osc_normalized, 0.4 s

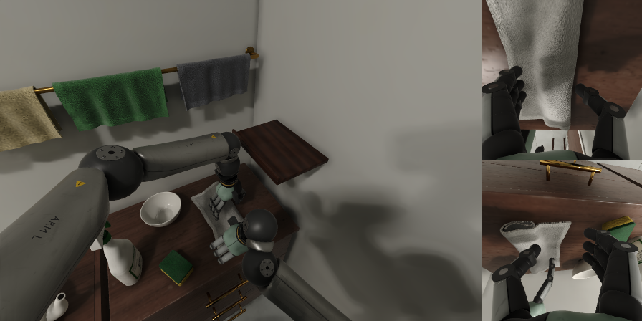R 429 -17 89, 30 30 -90, -54 84 10, 69, tips 0 -44 145, 23 43 146, 0 43 146, -23 43 147. L 597 -36 57, 6 -1 -100, 36 -93 3, 82, tips 0 31 144, 23 -69 147, 0 -69 147, -23 -69 147. Base. Head -8 42. Camera 138 -12 706, 73 -10 -67, -14 -99 0

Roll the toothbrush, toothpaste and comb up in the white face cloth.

[0.000, 0.000, 0.000, 0.000, 0.000, 0.000, -0.10, 0.000, 0.000, 0.000, 0.000, 0.000, 0.000, 0.000, 0.000, 0.000, 0.000, 0.000, 0.000, 0.000, 0.000, 0.000, 0.000, 0.000, 0.000, -0.49, 0.000, 0.107, 0.006, 0.000, 0.040, -0.001, 0.000, 0.043, 0.000, 0.000, 0.043, 0.000, 0.000, 0.000, 0.000, 0.000, 0.000]
